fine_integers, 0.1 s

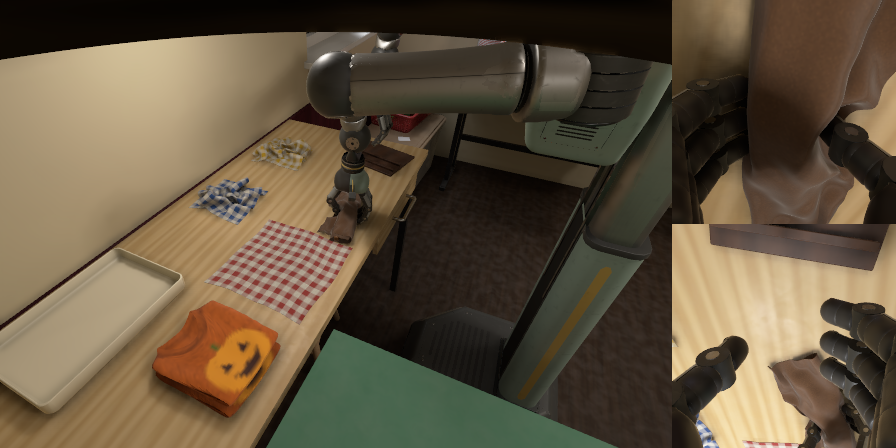R 529 -165 922, 14 -1 -99, -99 3 -15, 48, tips 0 -34 145, 23 32 146, 0 32 147, -23 32 146. L 484 76 800, 3 1 -100, 94 33 3, 42, tips 0 31 145, 23 -30 146, 0 -29 147, -23 -29 146. Base. Camera 173 842 1446, 32 -70 -64, -91 -42 1
52940,-16467,92179,-21155,21832,-1657,4838,0,-3390,14500,2303,3219,14634,0,3218,14653,-2303,3232,14650,48410,7563,80006,18100,25425,354,4241,0,3093,14474,2303,-3022,14632,0,-2918,14661,-2303,-2901,14649,0,0,0

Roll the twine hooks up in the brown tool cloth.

52944,-16451,92180,-21156,21834,-1660,4887,0,-3399,14504,2303,3199,14636,0,3210,14654,-2303,3196,14651,48405,7567,79974,18107,25429,340,2759,0,2612,14410,2303,-2714,14568,0,-2749,14608,-2303,-2758,14620,-1,-1,0
